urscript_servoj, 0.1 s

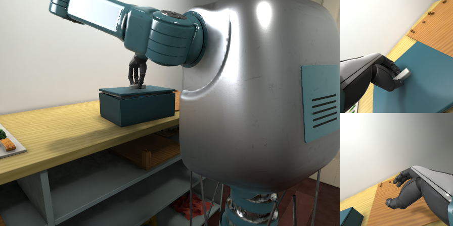R joints 7 67 19 119 86 -42 64, 537 -327 1011, 34 83 -44, 93 -37 0, 48, tips 15 15 124, 24 79 125, 6 78 125. L joints 125 31 -108 120 65 -79 98, 521 103 936, 2 1 -100, -99 -10 -2, 11, tips 15 -33 124, 23 -59 125, 5 -60 125. Torso joints 201. Base. Camera -301 515 1068, 79 -56 -27, -57 -82 2
servoj([0.1258, 1.1748, 0.3385, 2.0689, 1.4932, -0.7410, 1.1089]) # right
rq_move(127) # right
set_thumb([0.015, 0.015, 0.124]) # right
set_index([0.024, 0.079, 0.125]) # right
set_middle([0.006, 0.078, 0.125]) # right
servoj([2.1808, 0.5450, -1.8798, 2.0931, 1.1294, -1.3814, 1.7185]) # left
rq_move(225) # left
set_thumb([0.015, -0.033, 0.124]) # left
set_index([0.023, -0.059, 0.125]) # left
set_middle([0.005, -0.060, 0.125]) # left
set_torso([0.201])
set_base([0.000, 0.000, 0.0000])

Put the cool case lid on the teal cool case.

servoj([0.1264, 1.1749, 0.3375, 2.0682, 1.4934, -0.7407, 1.1085]) # right
set_thumb([0.016, 0.014, 0.124]) # right
set_middle([0.006, 0.079, 0.125]) # right
servoj([2.1682, 0.5574, -1.8901, 2.1226, 1.0791, -1.3774, 1.7545]) # left
rq_move(255) # left
set_thumb([0.018, -0.055, 0.115]) # left
set_index([0.021, -0.046, 0.120]) # left
set_middle([0.005, -0.051, 0.121]) # left
